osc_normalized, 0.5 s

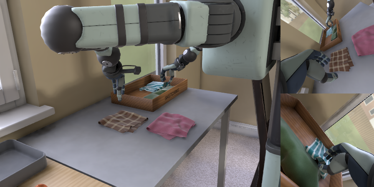R 540 -438 806, 22 -1 -97, 98 0 22, 26, tips 12 20 104, 18 59 105, 3 59 106, -11 59 102. L 428 94 912, 5 -8 -100, -53 84 -9, 40, tips 12 -13 104, 18 -66 105, 3 -65 106, -10 -66 102. Base. Camera -142 781 1223, 54 -77 -33, -83 -56 -4

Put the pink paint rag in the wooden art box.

[-0.081, 0.065, 0.262, -0.005, 0.159, 0.102, 0.13, -0.001, -0.004, 0.000, 0.000, 0.007, 0.000, 0.000, 0.007, 0.000, 0.000, 0.008, 0.000, 0.000, 0.000, 0.000, 0.000, 0.000, 0.000, 0.01, 0.000, 0.000, 0.000, 0.000, 0.000, 0.000, 0.000, 0.000, 0.000, 0.000, 0.000, 0.000, 0.000, 0.000, 0.000]
